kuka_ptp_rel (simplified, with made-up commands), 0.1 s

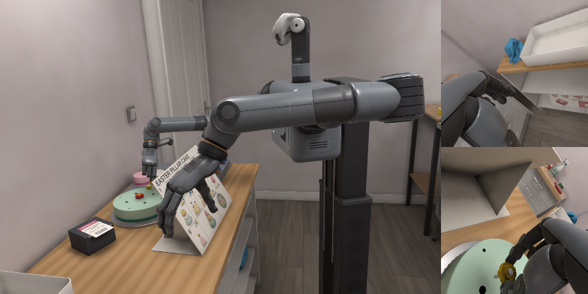R joints 40 51 -29 78 98 -76 -78, 627 -255 143, 18 8 -98, -3 100 7, 11, tips 16 26 124, 25 63 125, 6 45 63, -14 43 56. L joints 101 127 -102 114 -98 57 -143, 463 462 327, 0 0 -100, -91 -42 0, 96, tips 17 13 122, 29 -106 123, 6 -107 125, -18 -107 121. Torso joints 753. Base. Camera 443 1119 671, -9 -95 -29, -99 11 -8

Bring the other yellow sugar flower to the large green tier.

R: PTP_REL {A1 3.58, A2 -3.73, A3 -1.52, A4 -5.03, A5 -1.46, A6 0.39, A7 -0.27}
R: GRIP(0.0)
L: PTP_REL {A1 0.01, A2 0.05, A3 0.01, A4 0.04, A5 0.00, A6 0.01, A7 -0.01}
